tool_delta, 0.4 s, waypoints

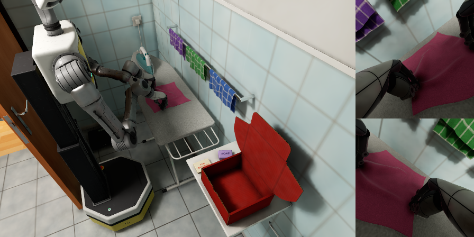R -161 963 1100, 0 100 0, 92 0 38, 0, tips 19 52 132, 25 58 136, 5 48 131, -11 52 131. L -244 964 1287, 1 100 0, -92 1 -38, 0, tips 20 -57 129, 24 -63 136, 6 -49 130, -11 -55 131. Base. Camera 999, -4 70 71, 100 6 0

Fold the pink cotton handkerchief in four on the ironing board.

R501500494498499500504t498489502i500503500m501512504r500510500 L498499499500499500500t502477486i497526488m500500500r500499500 B500500500
